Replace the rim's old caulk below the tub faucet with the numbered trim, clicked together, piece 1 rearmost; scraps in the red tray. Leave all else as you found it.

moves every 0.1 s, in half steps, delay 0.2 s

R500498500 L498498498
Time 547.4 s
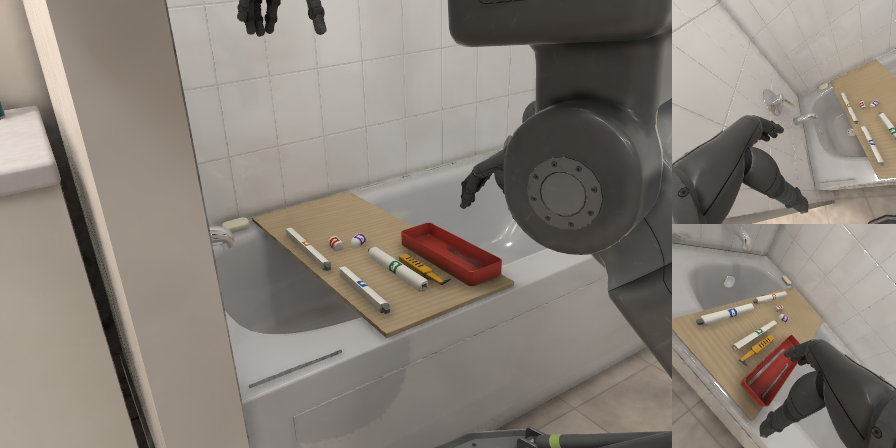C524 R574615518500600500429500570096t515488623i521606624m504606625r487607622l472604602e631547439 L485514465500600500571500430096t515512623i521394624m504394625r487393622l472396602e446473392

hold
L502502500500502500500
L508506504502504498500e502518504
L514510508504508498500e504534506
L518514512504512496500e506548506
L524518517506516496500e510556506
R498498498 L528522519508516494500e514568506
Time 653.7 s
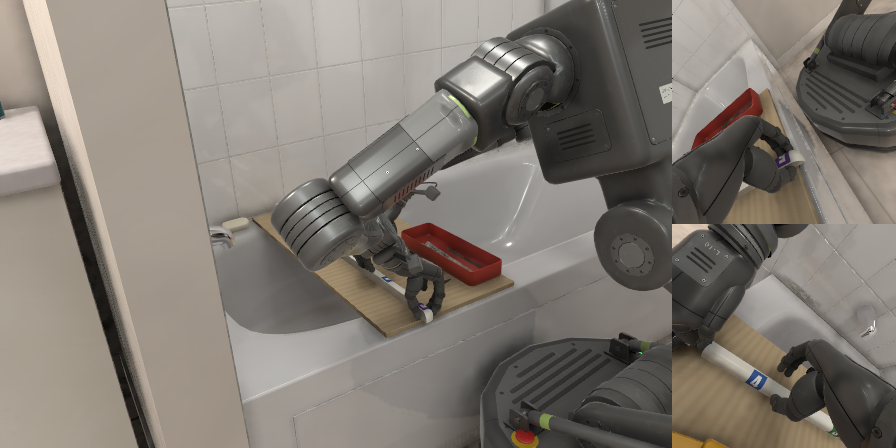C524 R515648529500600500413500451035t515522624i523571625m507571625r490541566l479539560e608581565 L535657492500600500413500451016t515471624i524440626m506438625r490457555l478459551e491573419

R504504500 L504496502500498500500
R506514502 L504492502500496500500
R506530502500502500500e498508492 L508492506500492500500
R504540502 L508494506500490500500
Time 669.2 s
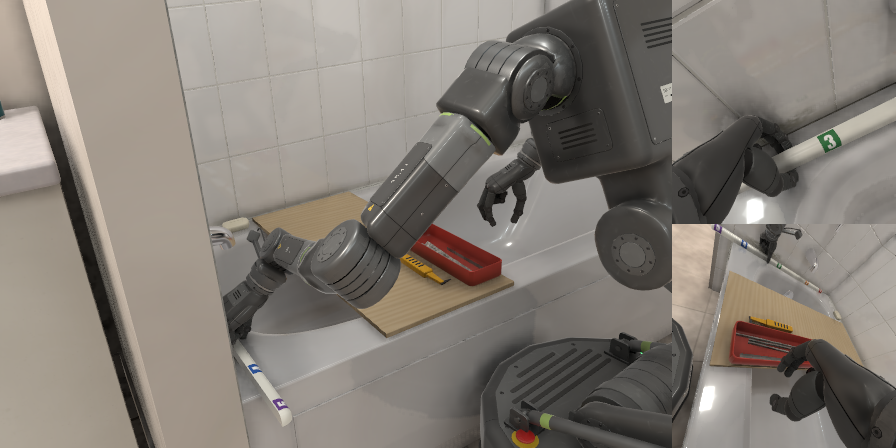C524 R590635548500600500400500502034t515522624i523571625m506571625r490540566l479540559e686572575 L437659484484597518586505550032t515478625i524431625m506431626r490459565l478460558e502590421

Lt500497500i499503500m500502500
L498498496t500495500i499505500m500505500
L500498498t500495500i500505500m500506500
Lt499500500i500505500m500506500
Lt500501500i500505500m500506500
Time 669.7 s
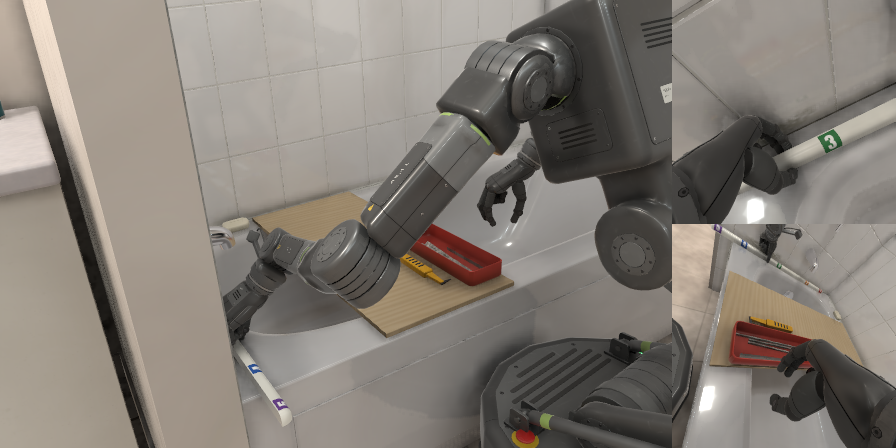C524 R590635548500600500400500502034t515522624i523571625m506571625r490540566l479540559e686572575 L437659484484597518586505550027t515475625i524433625m506432626r490459566l479460559e502590421

L502500500i500506500m500501500
L502500502t500491498i500503499m500503498r500500499
L496500510t501483496i499504498m500505497r500500497l500500498
L489498524t502477493i498507496m500509496
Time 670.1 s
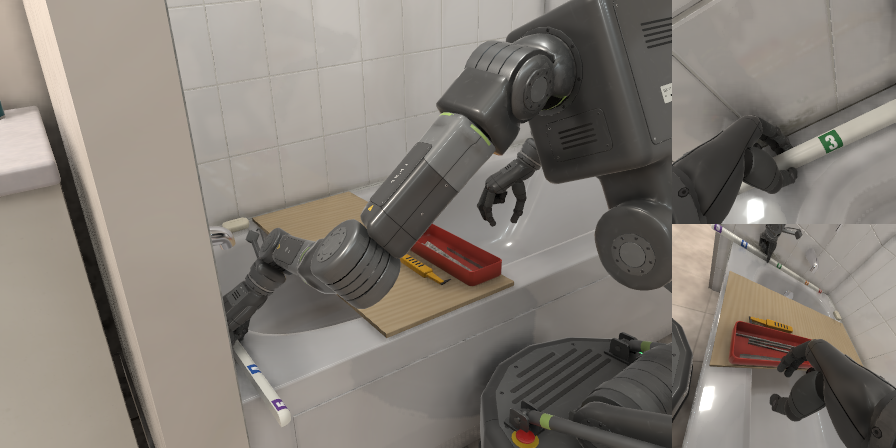C524 R590635548500600500400500502034t515522624i523571625m506571625r490540566l479540559e686572575 L437659484484597518586505551020t515474625i524439626m506439626r490459566l479460559e502590421

L475498547500498500500t502480494i498509497r500500497l501500497
L467498565t501486496i499507498m499507498r500500497
L460498579502496500500r500500497l501500498
L460498579502496502500r500500497l500500498
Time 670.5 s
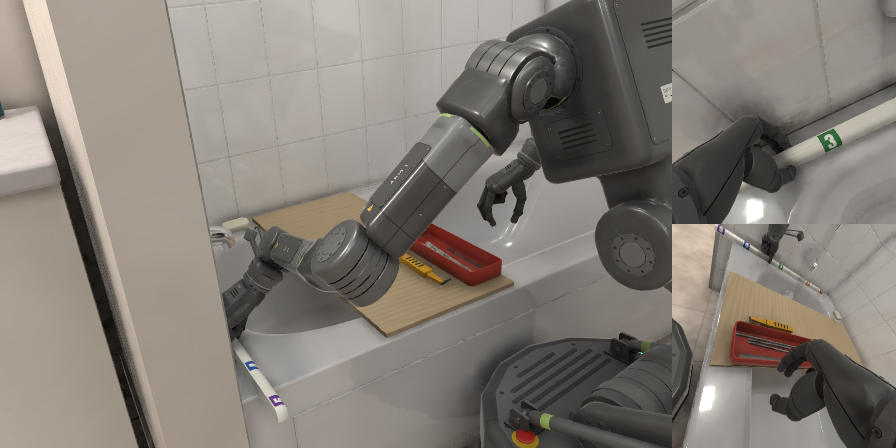C524 R590635548500600500400500502034t515522624i523571625m506571625r490540566l479540559e686572575 L434659488484597518586505551016t515470624i523439625m507439625r490459563l479460557e502591425

L464498571t502484495i499508497m500508497r500500497l500500498
L471498553500498502500t501487497i499506498m500506498
L483498532500498500500t500496499i500502499m500502499r500500501l500500501
L492496514t500501500i500499500m500499500
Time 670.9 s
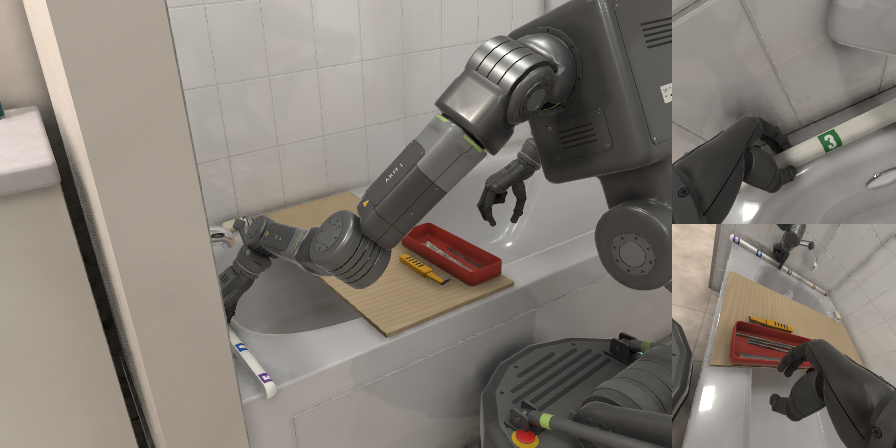C524 R590635548500600500400500502034t515522624i523571625m506571625r490540566l479540559e686572575 L428659501483597518585505553017t515471624i524439625m506439625r490460560l479460555e501594443

Lt500501500i500498500m500498500
L500494498t500502500i500498500m500498500
L500486498t500502500i500497500m500498500
L500476498t501498500i500502500m500503500r500500505l500501504e490490490
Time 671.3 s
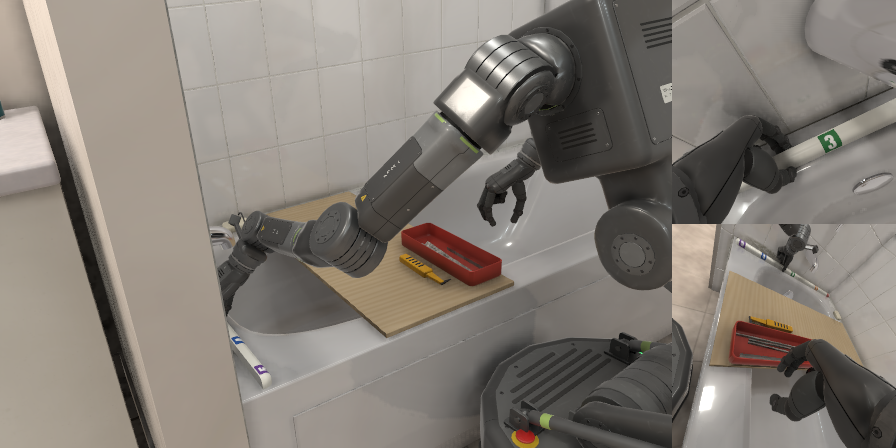C524 R590635548500600500400500502034t515522624i523571625m506571625r490540566l479540559e686572575 L425659506483597518584505553020t515473624i524437625m506437625r490460561l479460555e500594449

L504466498498500504500t501498500i500504500m500504500
L508462498496500508500m500504500
L520472498492498516500i500504500m500505500
L532484497485496526500i500504500m500499500
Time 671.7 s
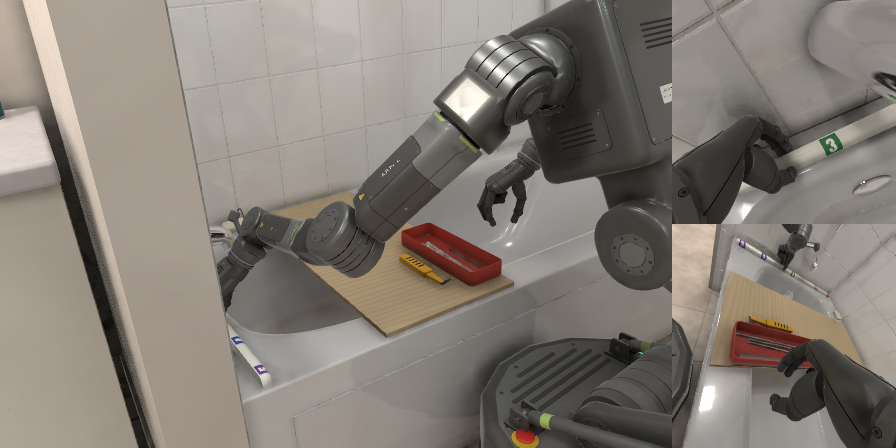C524 R590635548500600500400500502034t515522624i523571625m506571625r490540566l479540559e686572575 L425656506482597518584506553019t515472624i524438625m506438625r490460565l479461558e499593447

L544498497479494534500i500504500
L544500497477494538500i500505500
L538510497481496534500i500505500
L530520499485498526500i500505500
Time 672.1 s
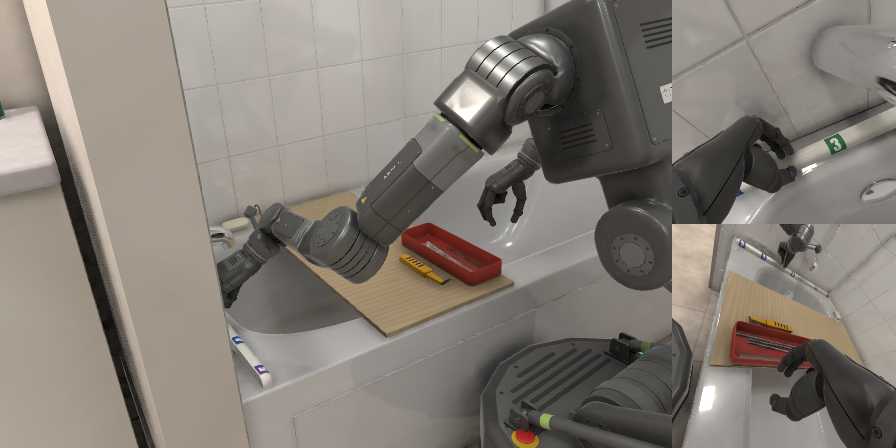C524 R590635548500600500400500502034t515522624i523571625m506571625r490540566l479540559e686572575 L429652505468594509581522554015t515472624i524443625m506439625r490460566l479461559e501595446

L518528498492498516500t500495499i499501499m500502499
L504528496t501487497i499503498m500506498r500500498l500499499
L490518492t500495500i500502500m500504500r500500501l500500501
L476506485t499498501m500503501r500500501
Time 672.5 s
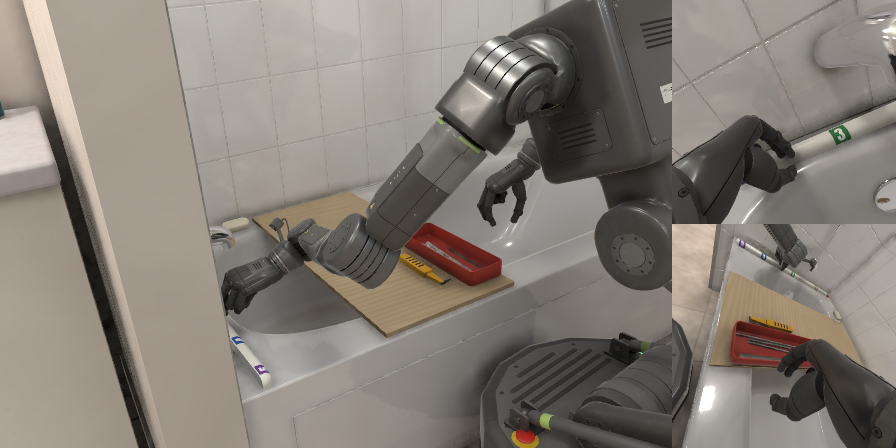C524 R590635548500600500400500502034t515522624i523571625m506571625r490540566l479540559e686572575 L434655505453588499575541553013t515472624i524448625m506438625r490460566l479461559e506599449

L466500479t499500502m500502502
L459498475t500497500m500503501
L459498475t500495500m500504500
L460498477t500494500m500503500
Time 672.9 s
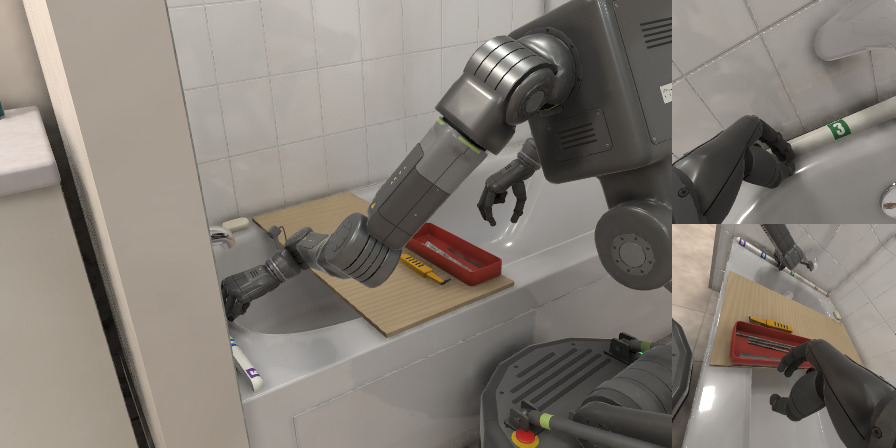C524 R590635548500600500400500502034t515522624i523571625m506571625r490540566l479540559e686572575 L431658503451587498574542553002t515465624i524450625m506445625r490460566l478461560e505599450

L468498481
L478498488t500495498i499502499m500501500l501500499e490490504
L488498492t501488495i498506498m500504498r500500497l501499498
Lt500495498i500501500m500499501l501500497
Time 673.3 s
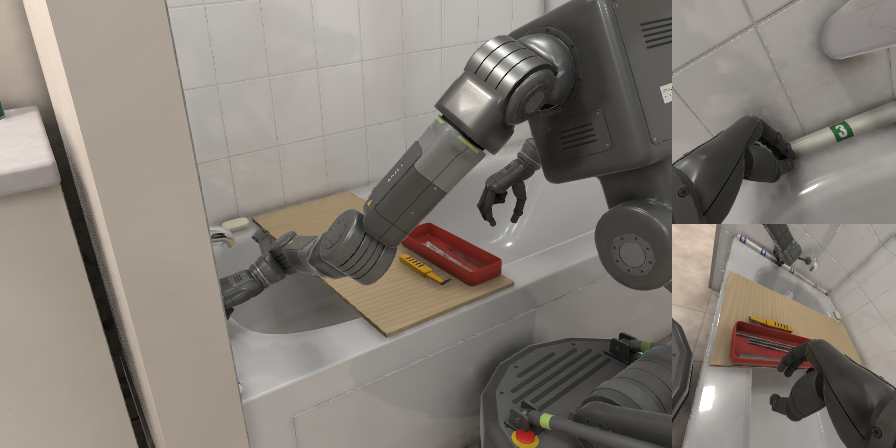C524 R590635548500600500400500502034t515522624i523571625m506571625r490540566l479540559e686572575 L424658499451587498574542553000t515460625i524450625m506450625r490460566l478461560e504597449

Lr500500497
Lr500500497l500500497
hold
L504500500r499499498
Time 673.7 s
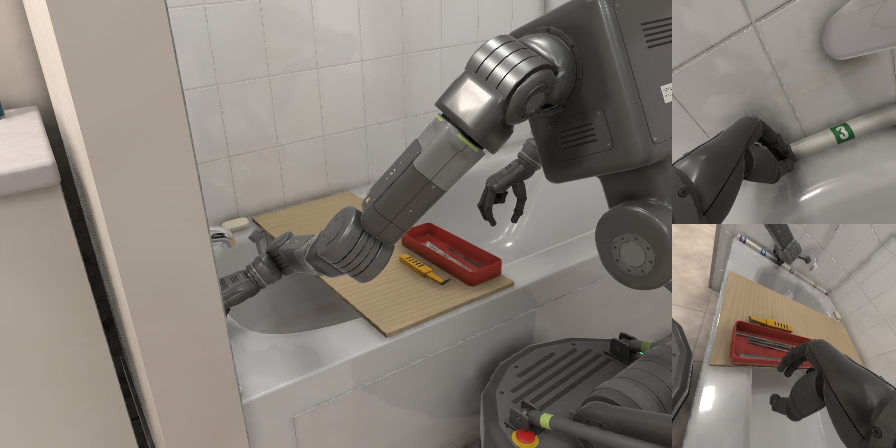C524 R590635548500600500400500502034t515522624i523571625m506571625r490540566l479540559e686572575 L422658498451587499574542553000t515461625i523453625m506453623r490460563l479461557e503596450

L514498504l500499499
L536494515
L561484525502502498500
L579470526502506494500t500498499i500499500m501498500
